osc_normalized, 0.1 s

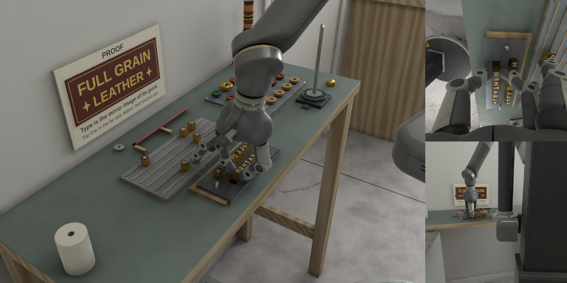R 375 382 42, 13 4 -99, 96 25 14, 11, tips 0 -18 175, 30 95 176, 0 16 178, -30 94 176. Base. Camera -170 885 631, 64 -51 -57, -64 -77 -3

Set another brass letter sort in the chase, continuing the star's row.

[0.000, 0.000, 0.000, 0.000, 0.000, 0.000, 1.00, 0.000, -0.030, 0.009, 0.000, 0.000, 0.000, 0.000, 0.044, 0.019, 0.000, 0.000, 0.000, 0.000, 0.000, 0.000]
